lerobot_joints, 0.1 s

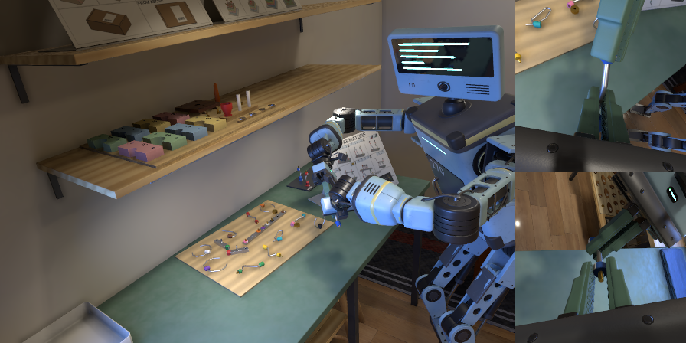R joints 114 30 -94 94 -57 40 -104, 523 35 258, 1 81 -58, 47 51 72, 15. L joints 115 42 -94 98 119 -55 -42, 519 80 225, -1 -66 -75, -100 -2 3, 5. Torso joints 437. Base. Camera 773 1218 916, -1 -92 -40, -99 6 -12
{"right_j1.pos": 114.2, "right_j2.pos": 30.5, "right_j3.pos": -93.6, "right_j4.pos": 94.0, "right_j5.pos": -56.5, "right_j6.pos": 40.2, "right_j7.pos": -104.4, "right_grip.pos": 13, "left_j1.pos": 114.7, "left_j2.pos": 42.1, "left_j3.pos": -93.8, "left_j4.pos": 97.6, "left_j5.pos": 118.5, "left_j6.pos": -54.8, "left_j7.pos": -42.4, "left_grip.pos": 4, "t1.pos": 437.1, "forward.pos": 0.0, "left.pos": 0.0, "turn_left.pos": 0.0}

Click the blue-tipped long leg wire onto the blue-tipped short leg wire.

{"right_j1.pos": 114.2, "right_j2.pos": 30.5, "right_j3.pos": -93.6, "right_j4.pos": 94.0, "right_j5.pos": -56.5, "right_j6.pos": 40.2, "right_j7.pos": -104.3, "right_grip.pos": 0, "left_j1.pos": 114.7, "left_j2.pos": 42.1, "left_j3.pos": -93.8, "left_j4.pos": 97.6, "left_j5.pos": 118.5, "left_j6.pos": -54.8, "left_j7.pos": -42.4, "left_grip.pos": 20, "t1.pos": 437.1, "forward.pos": 0.0, "left.pos": 0.0, "turn_left.pos": 0.0}
